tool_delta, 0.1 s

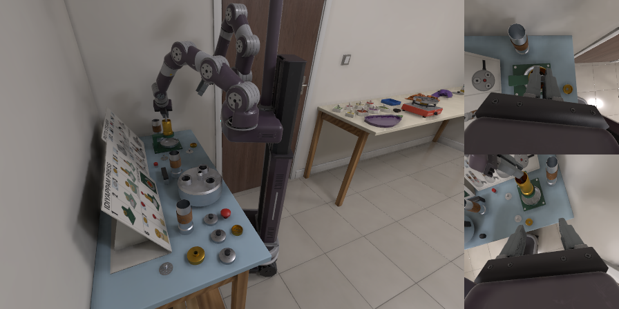R -191 371 1356, -53 83 -16, -28 1 96, 67. L -383 481 1237, -11 81 58, 98 0 19, 11. Base. Camera 690, 1 52 86, 100 -2 0

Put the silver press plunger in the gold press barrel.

L500500501500500500523 B500500500
